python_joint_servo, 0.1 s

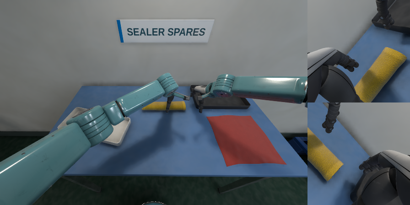R joints 101 43 -116 92 56 -42 61, 604 -233 883, 1 -1 -100, 99 14 1, 96, tips 15 -13 123, 21 107 124, 4 107 125. L joints 71 -8 -66 58 25 -72 50, 607 -81 882, 0 1 -100, -98 18 0, 96, tips 15 12 123, 21 -106 124, 4 -107 125. Torso joints 290. Base. Head 0 46. Camera 155 0 1347, 70 0 -72, 0 -100 0
right.servo_j([1.762, 0.758, -2.018, 1.598, 0.976, -0.732, 1.069])
right.gripper.move(0.096)
right.move_thumb(0.015, -0.013, 0.123)
right.move_index(0.021, 0.107, 0.124)
right.move_middle(0.004, 0.107, 0.125)
left.servo_j([1.235, -0.132, -1.155, 1.011, 0.431, -1.252, 0.868])
left.gripper.move(0.096)
left.move_thumb(0.015, 0.012, 0.123)
left.move_index(0.021, -0.106, 0.124)
left.move_middle(0.004, -0.107, 0.125)
torso.move(0.290)
base.move(0.000, 0.000, 0.000)
head.move(0.001, 0.802)

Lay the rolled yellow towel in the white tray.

right.servo_j([1.762, 0.758, -2.019, 1.597, 0.977, -0.732, 1.068])
right.move_index(0.021, 0.106, 0.124)
left.servo_j([1.236, -0.135, -1.154, 1.003, 0.432, -1.247, 0.866])
base.move(0.017, 0.047, -0.004)
head.move(0.003, 0.802)
